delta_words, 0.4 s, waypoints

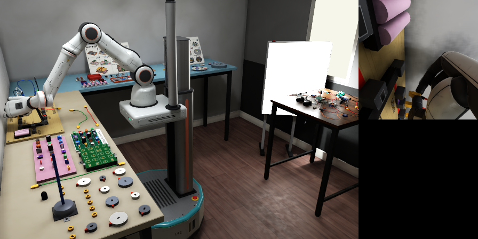R -929 604 1530, -45 49 74, -88 -9 -47, 0, tips 26 53 154, 26 78 155, 9 64 88, -14 62 79, -31 59 72. Base. Camera 1516, -1 39 92, 100 2 0

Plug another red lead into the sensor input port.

R right 1 down 3 tipaway 2 ccw 1 tipright 3 open 1t501507498i501493496m500500501r499500500l501499501 B500500500
